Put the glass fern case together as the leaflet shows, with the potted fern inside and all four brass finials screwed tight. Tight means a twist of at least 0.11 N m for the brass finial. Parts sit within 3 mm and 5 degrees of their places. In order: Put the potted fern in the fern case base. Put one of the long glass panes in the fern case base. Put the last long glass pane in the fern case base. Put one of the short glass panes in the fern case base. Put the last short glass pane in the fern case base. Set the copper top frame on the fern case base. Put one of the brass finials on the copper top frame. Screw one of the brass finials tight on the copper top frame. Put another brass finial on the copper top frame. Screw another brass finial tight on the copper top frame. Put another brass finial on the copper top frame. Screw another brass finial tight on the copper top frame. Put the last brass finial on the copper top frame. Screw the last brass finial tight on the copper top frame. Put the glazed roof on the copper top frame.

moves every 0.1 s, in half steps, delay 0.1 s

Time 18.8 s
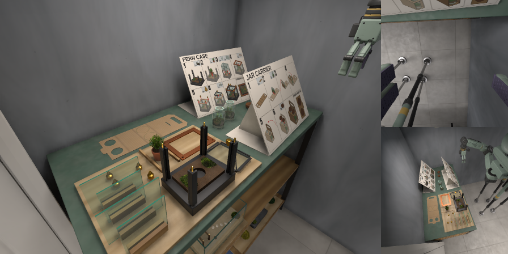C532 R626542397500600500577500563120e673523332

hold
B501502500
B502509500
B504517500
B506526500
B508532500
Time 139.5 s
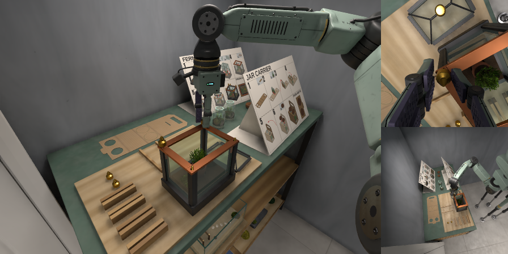C532 R505565365500600500518500402029e594514354

R471436489502474500506
R441460479502446500500
R416498467500422500500e418514528
R403522464500412500500e406526532
R404526466500410500500e406532529
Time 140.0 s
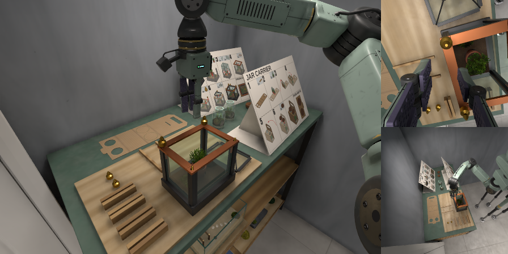C532 R492557360500600500559500419036e578515359

R403526462500408500500e400534521
R403528462500408500500e399534514
R405528463500410502500e402534507
R403526464500408502500e400534501
R401528464500410502500e401532493
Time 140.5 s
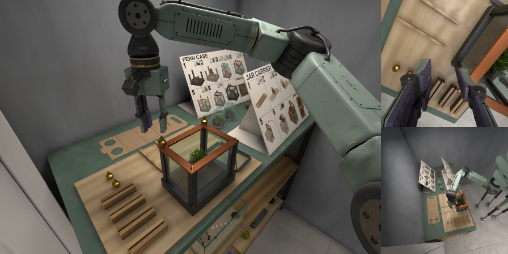C532 R467563350501600500599499488036e551524362

R403532464500410502500e404532486
R412546466500418502500e413536484
R423560470500428502500e428540485
R443578479500446502500e452546493
R465582488500466502500e471546499
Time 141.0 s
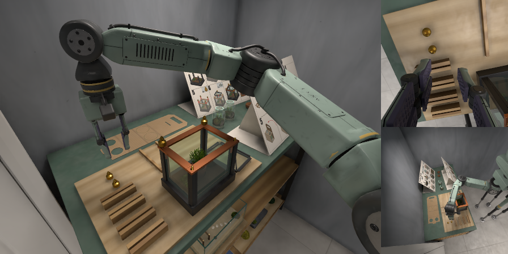C532 R444575341501600499582499558036e530533358

R483568495500482502500e491536504
R494546499
R500522500
R500508500500500502500
hold
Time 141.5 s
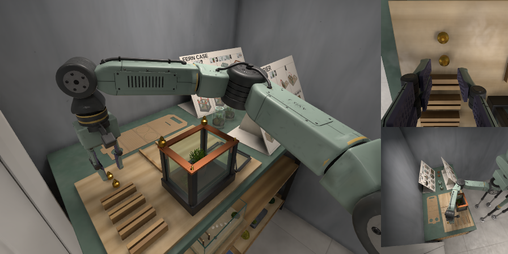C532 R441588340500600500574500567036e528539358

hold
R500510500
R500520500
R500534500
R500542500
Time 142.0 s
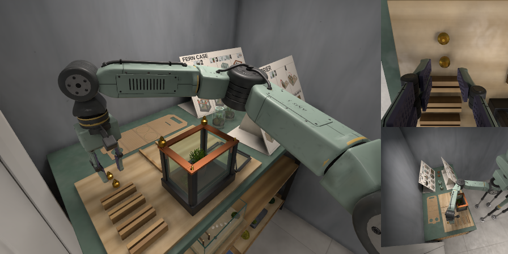C532 R441590340500600500574500567036e528540359

R500548500
R500546500e498516502
R500538500
R500526500
R500514500
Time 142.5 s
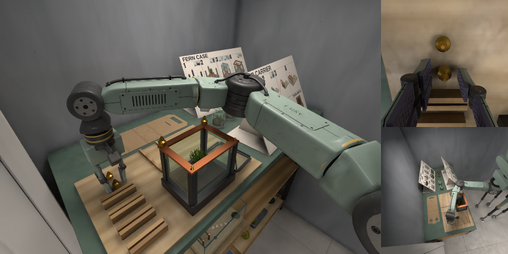C532 R441602340500600500574500567036e529546360

hold
R500502500500500500490
R500502500500500500490
R500502500500500500490
R500502500500500500469
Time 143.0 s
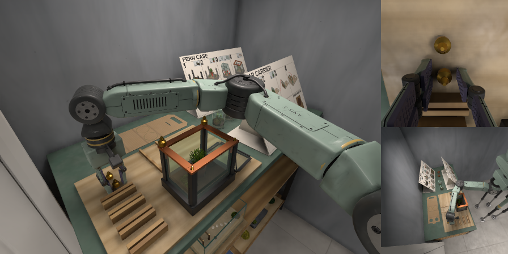C532 R441603340500600500574500567031e529546360

hold
hold
hold
hold
hold
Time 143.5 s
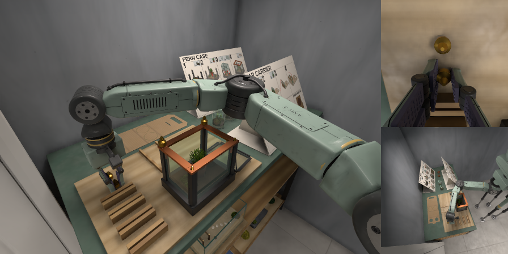C532 R441603340500600500574500567017e529546360

hold
R500486500
R500466500500498500500
R502436498500492500500
R507412497500484500500e501454494
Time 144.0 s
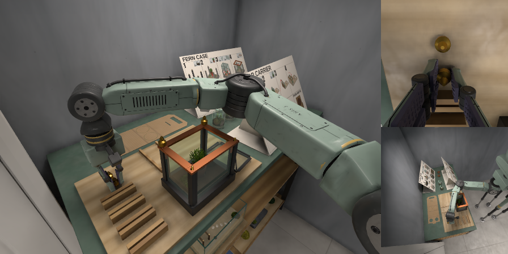C532 R441600340500600500574500567017e529545360

R515396495500466500500e509444494
R525396491500448500500
R534410487500424498500
R544424483500404498500e531454500
R548444483500394498500e537458503
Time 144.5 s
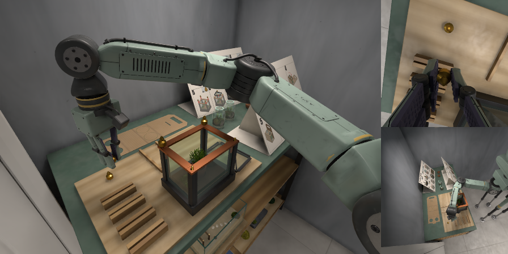C532 R447573337500600500535500594017e533532359

R551460480500392500500e536480507
R550476482500390500500e540484508
R550484482500392498500e538488509
R550488482500392498500e534496510
R549490480500390498500e536494507
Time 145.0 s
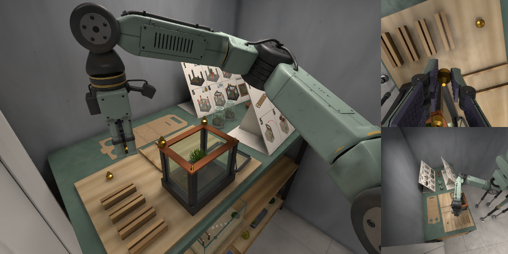C532 R460565333500600500442500582017e544527361

R550492482500392498500e536498507
R550490482500392498500e540490505
R550490482500392500500e538498507
R549490480500392500500e542490504
R549490480500390498500e534500506
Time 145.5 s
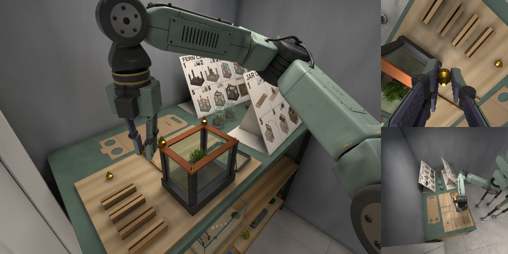C532 R472563328500600500400500508017e552526362

R550490482500394498500e535494501
R550490482500392498500e537498503
R550490482500392498500e537494501
R550490482500390498500e537494501
R548490483500392498500e531502502
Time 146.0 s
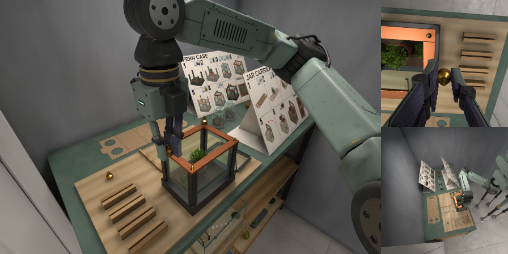C532 R486560323500600501446500416017e564524363

R544490483500400500500e533498500
R538492485498414498500e526500499
R526494489498442498500e513508502
R517498493500462498500
R508500498500482500500
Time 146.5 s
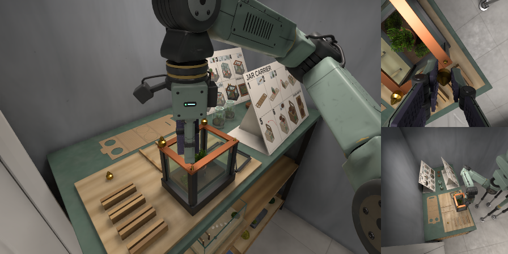C532 R496558319500600500516500401017e569526364

R502500500
hold
hold
R500506500500492500500
R500514500500484500500
